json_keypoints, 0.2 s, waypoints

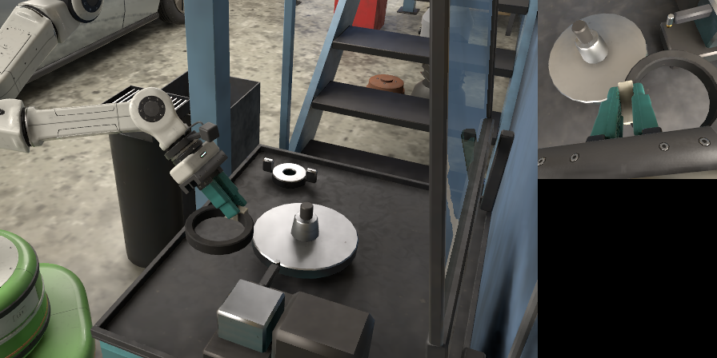R 522 -523 913, 49 -53 -69, -74 -68 0, 17. Camera 260 -1309 1515, 32 77 -55, 93 -37 2
{"arm": {"points": [462.5, -459.1, 996.1, 535.3, -510.2, 913.5, 507.9, -535.4, 913.4]}}

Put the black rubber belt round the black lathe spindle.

{"arm": {"points": [508.5, -459.2, 1028.5, 573.4, -518.6, 946.3, 558.2, -531.9, 946.4]}}
